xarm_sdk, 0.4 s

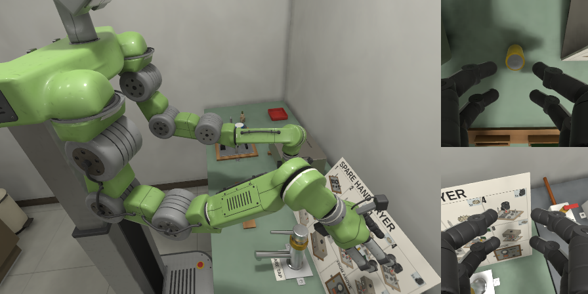R 624 -371 319, 69 -15 -71, -21 -98 0, 36, tips 19 -26 147, 18 26 147, -18 26 146, -18 -26 147. L 597 70 75, 1 1 -100, -5 -100 -1, 38, tips 19 27 147, 18 -27 146, -18 -27 147, -18 27 147. Base. Camera 313 -630 807, 2 82 -58, 99 -8 -8
right.set_servo_cartesian([624.1, -371.4, 319.0, 179.8, -44.5, -11.9])
right.set_gripper_position(242)
right.move_thumb(18.6, -25.7, 146.5)
right.move_index(18.4, 26.2, 146.7)
right.move_middle(-18.4, 25.9, 146.5)
right.move_ring(-18.4, -26.1, 146.7)
left.set_servo_cartesian([597.1, 69.8, 74.9, -179.6, -0.3, -2.8])
left.set_gripper_position(259)
left.move_thumb(18.7, 27.1, 146.7)
left.move_index(18.4, -27.3, 146.2)
left.move_middle(-18.4, -26.7, 146.6)
left.move_ring(-18.4, 27.1, 146.7)
base.move(0.0, 0.0, 0.0)

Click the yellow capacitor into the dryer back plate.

right.set_servo_cartesian([624.4, -371.6, 318.8, 179.8, -44.5, -11.9])
right.set_gripper_position(241)
right.move_index(18.4, 25.8, 146.8)
right.move_middle(-18.4, 26.6, 146.3)
right.move_ring(-18.4, -26.8, 146.6)
left.set_servo_cartesian([598.0, 69.7, 51.5, -179.8, 0.1, -2.8])
left.move_index(18.4, -27.4, 146.2)
left.move_middle(-18.4, -26.8, 146.6)
base.move(-0.1, 0.3, 0.0)
